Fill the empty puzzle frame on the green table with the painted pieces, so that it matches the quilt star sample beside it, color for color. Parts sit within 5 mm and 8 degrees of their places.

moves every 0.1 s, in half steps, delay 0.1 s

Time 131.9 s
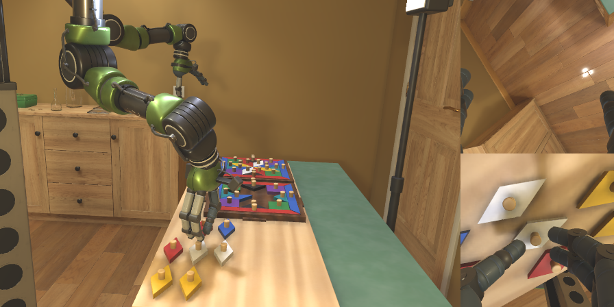C515 R488590436495599491450490414021t500480646i512518647m488519647e419512480 L463543665534588534438548438126t500575645i512426647m488426647e394488596

R498534501t500505500i500495500m500494500
R500528500t500505500i500495500m500494500
R499516498t500505500i500495500m500494500
Rt500505500i500495500m500494500
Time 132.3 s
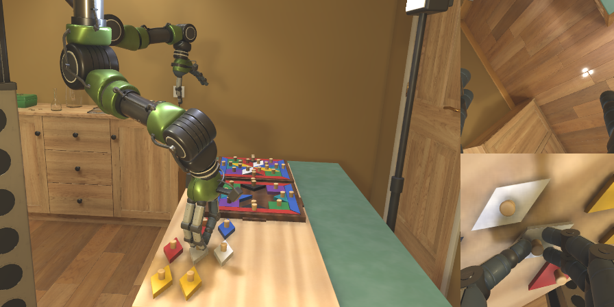C515 R488596436495599491450489414009t500486646i512513647m488512647e420512479 L463543665534588534438548438126t500575645i512426647m488426647e394488596

Rt500500499i500495500m500499499
R497500499i500495500
Rt500502499i500499499m500496498
Rt500506498i500498498m500493498
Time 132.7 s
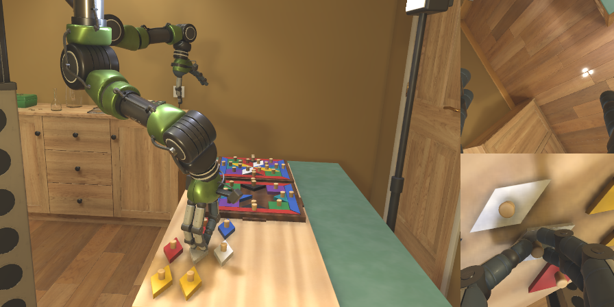C515 R488596436495599491450489414006t500486645i512507647m488512647e420512479 L463543665534588534438548438126t500575645i512426647m488426647e394488596

Rt500508498i500498498
Rm500493498
Rt500506499i500499500
hold
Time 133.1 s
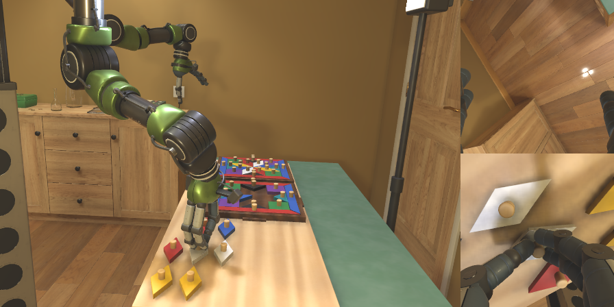C515 R488596436495599491450489414002t500489645i512505645m488512648e420512479 L463543665534588534438548438126t500575645i512426647m488426647e394488596

Rt500505498
R498498501
R498488501
R498476501
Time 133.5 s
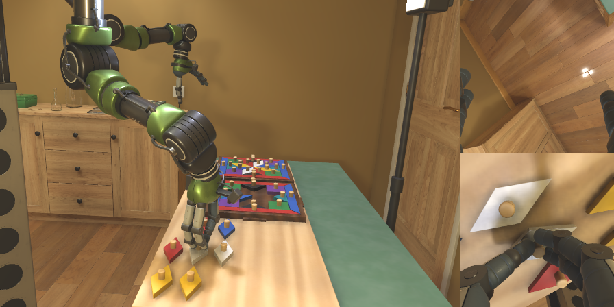C515 R488596436495599491450489414002t500489645i512505645m488512648e420512479 L463543665534588534438548438126t500575645i512426647m488426647e394488596

R499462498
R499456503
R505452517500502500500
R514456538500504500500
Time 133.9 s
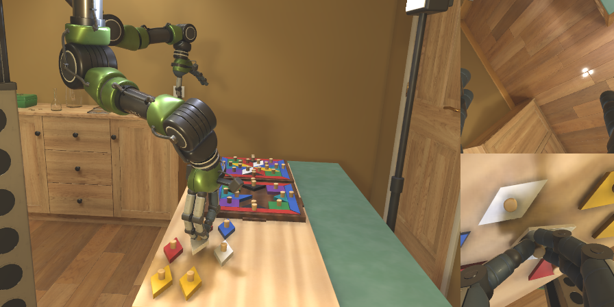C515 R489590436495599491450489414002t500489645i512505645m488512648e419512480 L463543665534588534438548438126t500575645i512426647m488426647e394488596

R531470574500508500500
R545484605500512500500
R553494628502514499500
R555498636502516499500
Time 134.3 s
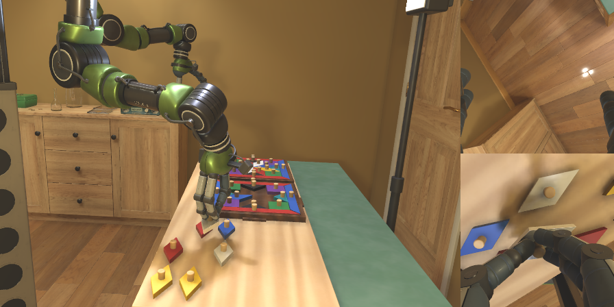C515 R495585450494599490446489417002t500489645i512505645m488512648e414511480 L463543665534588534438548438126t500575645i512426647m488426647e394488596

R555500636502516499500
R555500636502516499500
R557500635501516497500
R557500635501516497500
